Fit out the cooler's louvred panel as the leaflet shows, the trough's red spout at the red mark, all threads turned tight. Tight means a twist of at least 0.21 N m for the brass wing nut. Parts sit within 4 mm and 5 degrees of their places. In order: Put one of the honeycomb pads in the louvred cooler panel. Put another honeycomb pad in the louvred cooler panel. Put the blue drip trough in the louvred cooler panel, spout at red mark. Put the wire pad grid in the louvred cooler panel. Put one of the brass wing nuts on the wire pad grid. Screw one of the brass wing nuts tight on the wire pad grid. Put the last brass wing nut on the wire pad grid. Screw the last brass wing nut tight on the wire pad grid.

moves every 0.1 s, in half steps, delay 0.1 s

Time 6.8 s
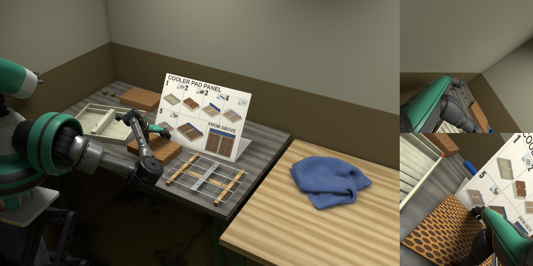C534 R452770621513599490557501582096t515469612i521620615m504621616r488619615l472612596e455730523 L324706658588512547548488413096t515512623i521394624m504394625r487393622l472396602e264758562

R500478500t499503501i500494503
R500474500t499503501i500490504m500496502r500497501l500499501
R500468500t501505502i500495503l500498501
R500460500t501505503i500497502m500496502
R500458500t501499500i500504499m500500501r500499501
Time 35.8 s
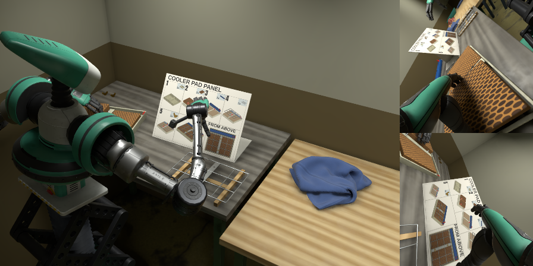C534 R505725599534586537472472592096t515467609i521627610m504628611r488628607l470622587e493719481 L365761672508597525404501528096t515525616i521380616m504381619r487383616l472389598e289728606

L499508502493500502500
L499506504494500500500t498484506m499517504r501504502
L499506502494500498500
L497506501496500494500
L497506501495500490500
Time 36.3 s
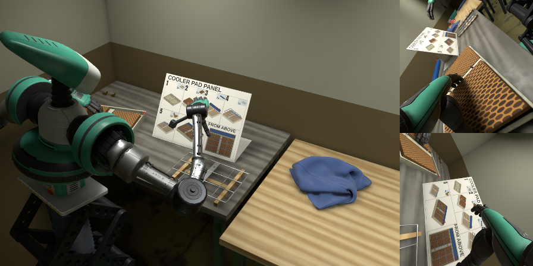C534 R505725599534586537472472592096t515467609i521627610m504628611r488628607l470622587e493719481 L365764672509598519404504528096t516525616i521381616m504382619r488384616l472389598e290728607

L497506501496500488500
L496506500497500490500t496484505r501504502
L497504501
hold
hold
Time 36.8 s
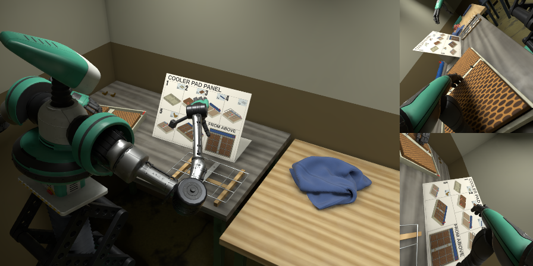C534 R505725599534586537472472592096t515467609i521627610m504628611r488628607l470622587e493719481 L365765672516597517405510528096t516525616i521381616m504381619r488384616l472389598e290730606

Lm500514503r500505502
Lt497493503i500506503m500508502r500503501
Lt500501500i500499500m499500500r500499500
Lt500501499i500499499m500499499r500499499l500499499
Lt499502499i500499499m500499499r500498499l500498498
Lt501502498i500499498m500499498r500498498l500497497
Lt498503498i500498498m500498498r500497497
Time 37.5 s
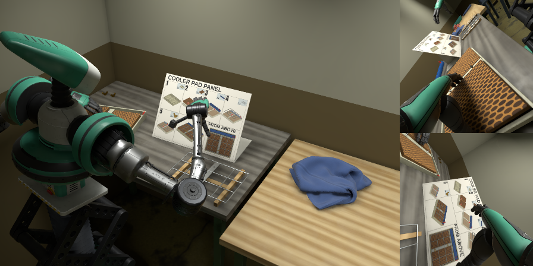C534 R505725599534586537472472592096t515467609i521627610m504628611r488628607l470622587e493719481 L365765672515597517405510528096t516527615i521377614m504378618r487382615l472390598e290730606

Lt499507493i500493494m500492492r500491492l499489491
Li500496496m500494494r500493494l498487487
Lt500503496i500498498r500494495
Lm500500499l498494494
L498496499
